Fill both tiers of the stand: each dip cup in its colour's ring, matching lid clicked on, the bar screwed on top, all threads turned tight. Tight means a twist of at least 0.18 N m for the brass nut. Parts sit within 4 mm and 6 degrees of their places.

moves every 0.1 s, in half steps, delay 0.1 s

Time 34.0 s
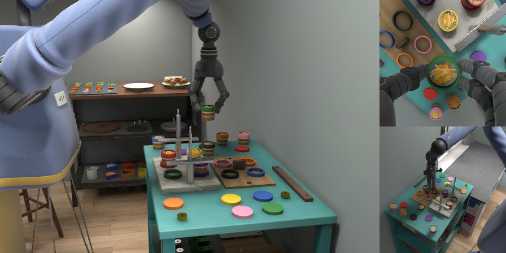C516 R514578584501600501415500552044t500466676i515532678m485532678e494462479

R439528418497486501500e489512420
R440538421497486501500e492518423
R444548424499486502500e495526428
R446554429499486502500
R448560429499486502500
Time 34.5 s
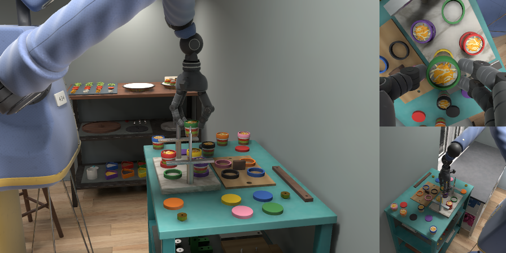C516 R499589563501600501408500540044t500466676i515532678m485532678e492467459

R449562432497486501500
R450560435497488501500
R456554443500490500500e496534450
R464542456500494500500
R474526472500496500500
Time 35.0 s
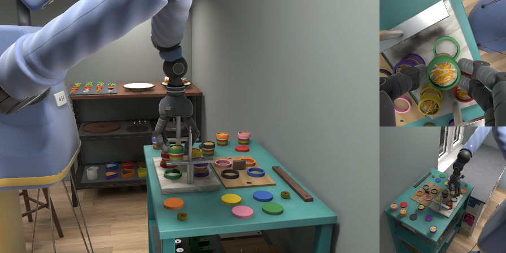C516 R487605546501600501405500531044t500466676i515532678m485532678e491476446

R487512487
hold
R497496501497500501500
R497496501
hold
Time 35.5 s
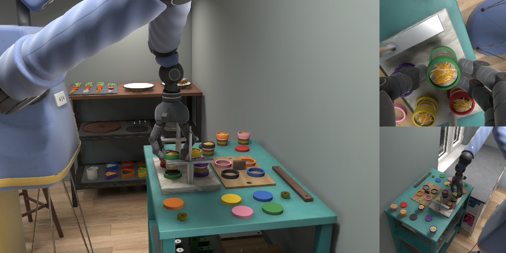C516 R486607544500600500405500530044t500466676i515532678m485532678e492477445

R499500502
R499508502501500503500
R499520502
R500524500
R499522502
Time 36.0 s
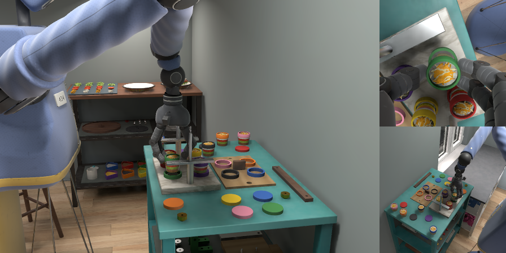C516 R486611544498600501405498530044t500466676i515532678m485532678e493481445

R497518503500500500500
R497514503
R497506501
hold
hold
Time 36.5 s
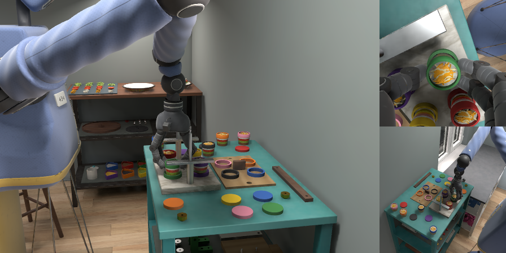C516 R486614544498600501405498530044t500466676i515532678m485532678e495483446

hold
Rt500504499i500497499m500496499
R499496502t500499500i500499500m500499500
Rt500499500i500501500m500502500
Rt500498500i500503500m500503500
Rt500497500i500504500m500504500
Rt500494500i500507500m500508500
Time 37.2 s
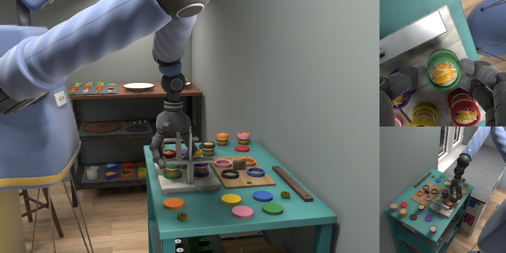C516 R486614544498600501405498530050t500463676i515535678m485535679e495483445

Rm500506500
Rt500497500
R497494501i500501500
R497480501
R497462503e483478488
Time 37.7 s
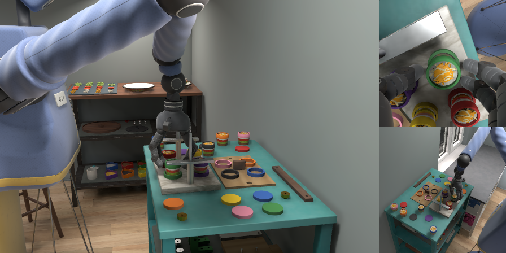C516 R486612544498600501405498530060t500458676i515540678m485541679e494482445

R497444503e474466485
R497438503e470464481
R497448501e476474483
R499464502e484484486
R499480502
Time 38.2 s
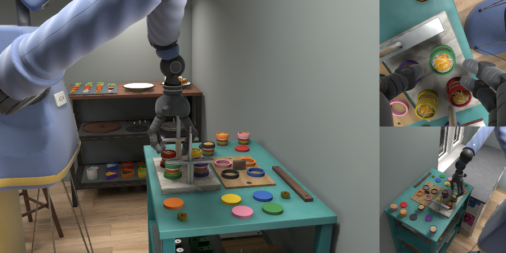C516 R486599544499600501405498530060t500458676i515540678m485541679e488474442

hold
R497498503
hold
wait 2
Rt500496502i500504501m500504501
Rt500483504i500518503m500518503
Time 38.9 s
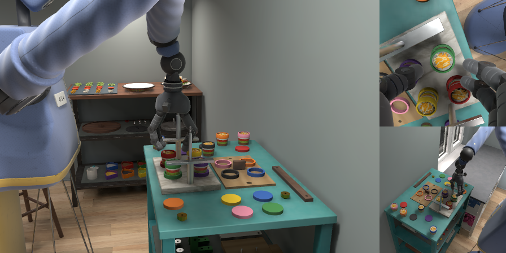C516 R486599544498600501405498530060t500458676i515540678m485541679e488473442

Rt500467504i500535503m500532503
Rt500458499i500538500m500536500
Ri500532497m500532497
Rt500483496i500518496m500520496
Rt500491497
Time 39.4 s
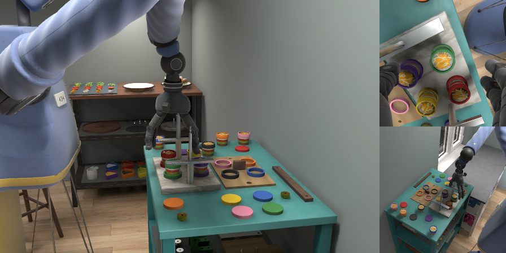C516 R486599544498600501405498530150t500413678i515586680m485585680e488473442

Rt500495498
Rt500500499i500499499m500500499
R497486501t500511500i500490500m500491500
R499466502t500513500i500488500m500488500
R511444491t500512500i500488500m500489500
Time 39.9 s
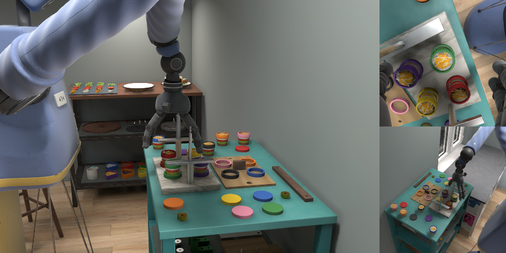C516 R486597544498600501405498530146t500415677i515583678m485584679e486472442

R529430478t500508500i500489500m500490500e460476457
R546424465t500506500i500489500m500489500e452476450
R557426458499502502500t500505500i500489500m500489500e454482450
R565432452499502502500t500506500i500489500m500489500e459488454
R570440450500502500500t500507500i500488500m500489500e452470469
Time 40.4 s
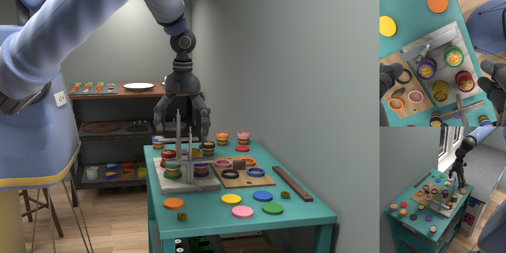C516 R498579536497600502405497530116t500427677i515565678m485567678e474466430

R575450447500502500500t500508500i500488500m500489500e454464480
R578460444t500508500i500488500m500489500e469482481
R581480441498502499500t500509500i500488497m500489500e487506481
R582502439498502499500t500509499i500494499m500489495e501518484
R573530447498502499500t500509500i500495497m500495500e513528487
